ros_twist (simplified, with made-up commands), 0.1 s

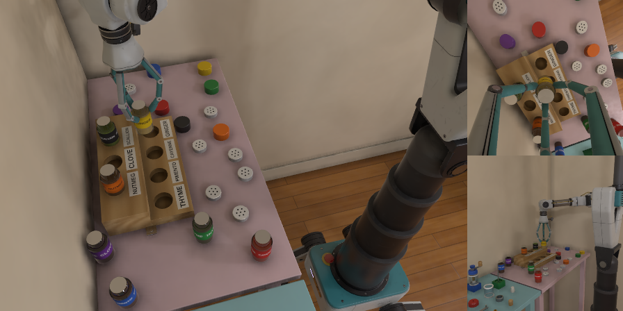R 605 -289 157, -2 2 -100, -60 80 3, 37, tips 0 -24 198, 22 13 199, -22 13 199. Base. Camera 528 386 796, -14 -60 -79, -97 22 0

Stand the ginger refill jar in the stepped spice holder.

twist: {linear: {x: -0.012, y: -0.085, z: -0.098}, angular: {x: 0.00, y: -0.01, z: -0.14}}
gripper: {position: 0.022}
thumb: {thumb_x: 0.000, thumb_y: 0.000, thumb_z: 0.000}
index: {index_x: 0.000, index_y: 0.000, index_z: 0.000}
middle: {middle_x: 0.000, middle_y: 0.000, middle_z: 0.000}
cmd_vel: {linear: {x: 0.000, y: 0.000}, angular: {z: 0.00}}
